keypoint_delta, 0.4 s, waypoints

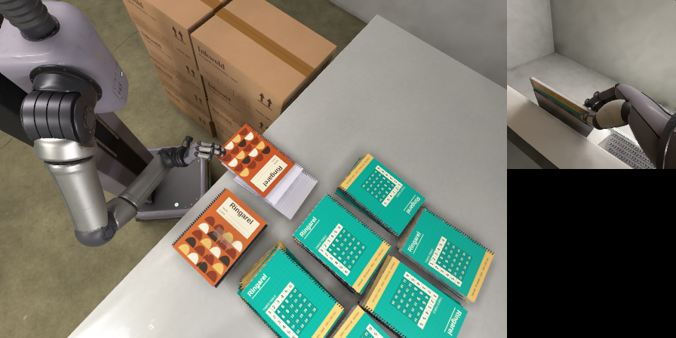R -80 706 302, 98 10 -14, 10 -99 -1, 0, tips 13 34 104, 21 46 105, 4 46 104, -8 34 53. Camera 1575, 2 94 34, 100 -3 0

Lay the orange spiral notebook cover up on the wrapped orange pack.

R500487500500501500500501500t505535479i494482491m500485491r500500498
